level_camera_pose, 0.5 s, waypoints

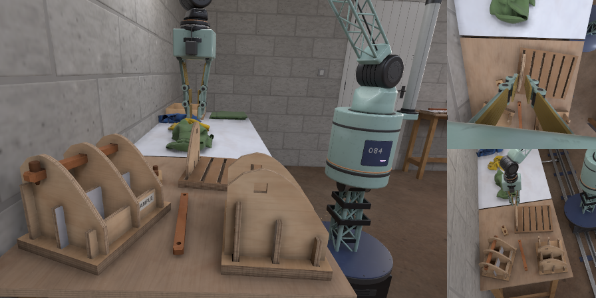R -89 126 858, 0 100 0, 100 0 -10, 21. Camera 338, 1 28 96, 100 -4 0
R478532464500600500600500490021

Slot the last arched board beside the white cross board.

R478552464500600500600500490021
